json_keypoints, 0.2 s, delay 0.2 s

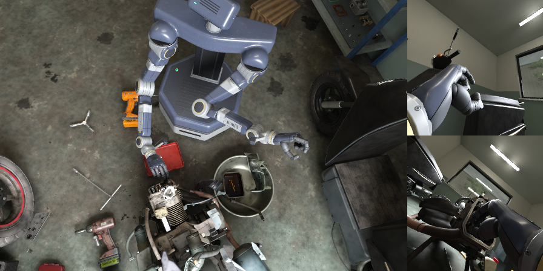R 604 -49 285, 70 57 -43, 26 36 90, 3, tips 16 38 124, 23 58 125, 5 54 125, -10 43 56, -22 41 51. L 453 483 677, 66 75 4, 40 -31 -86, 12, tips 18 -28 106, 17 -66 108, 6 -43 74, -10 -40 66, -22 -39 60. Base. Camera 881 62 1641, -38 1 -92, -24 97 11
{"right": {"points": [519.8, -117.9, 336.4, 600.9, -53.2, 274.8, 606.7, -45.0, 295.6], "thumb": [15.7, 37.9, 124.4], "index": [23.2, 58.0, 124.9], "middle": [5.4, 53.8, 124.7], "ring": [-10.1, 42.6, 55.8], "little": [-21.8, 41.5, 51.2]}, "left": {"points": [374.1, 393.3, 672.8, 459.7, 478.3, 663.2, 446.7, 488.5, 690.9], "thumb": [17.9, -27.5, 106.1], "index": [17.5, -66.5, 107.6], "middle": [6.4, -43.0, 73.6], "ring": [-10.0, -40.2, 65.8], "little": [-21.5, -38.9, 59.6]}, "base": [0.0, 0.0, 0.000]}

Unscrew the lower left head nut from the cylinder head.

{"right": {"points": [520.2, -116.5, 336.6, 607.2, -55.7, 279.8, 600.8, -39.9, 290.4], "thumb": [14.6, 54.8, 117.4], "index": [21.8, 50.5, 122.3], "middle": [5.2, 47.4, 121.3], "ring": [-10.5, 42.1, 55.7], "little": [-21.1, 40.6, 52.1]}, "left": {"points": [374.0, 393.4, 672.7, 459.8, 478.3, 662.9, 446.5, 488.7, 691.1], "thumb": [17.8, -27.5, 106.0], "index": [17.4, -66.6, 107.6], "middle": [6.4, -43.9, 73.0], "ring": [-10.0, -40.1, 65.8], "little": [-21.6, -39.0, 60.0]}, "base": [0.1, -0.1, 0.000]}
